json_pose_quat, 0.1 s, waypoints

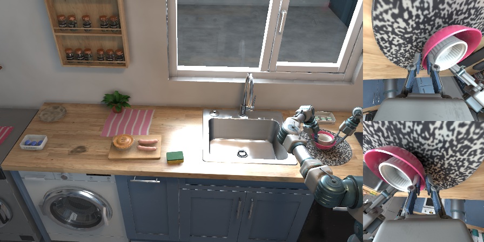R 608 -46 57, -15 41 -90, -51 -81 -29, 13. L 607 68 58, -12 -41 -90, 52 -80 29, 14. Base. Camera -788 757 1287, 78 5 -62, 6 -100 0
{"right": {"position": [0.608, -0.046, 0.057], "rotation": [0.184, -0.943, 0.247, 0.127], "gripper": 0.013}, "left": {"position": [0.607, 0.068, 0.058], "rotation": [0.186, 0.942, 0.255, -0.116], "gripper": 0.014}, "base": [0.000, 0.000, 0.000]}

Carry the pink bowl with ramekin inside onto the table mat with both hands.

{"right": {"position": [0.614, -0.063, 0.100], "rotation": [0.185, -0.943, 0.247, 0.126], "gripper": 0.040}, "left": {"position": [0.612, 0.084, 0.102], "rotation": [0.189, 0.942, 0.252, -0.117], "gripper": 0.040}}
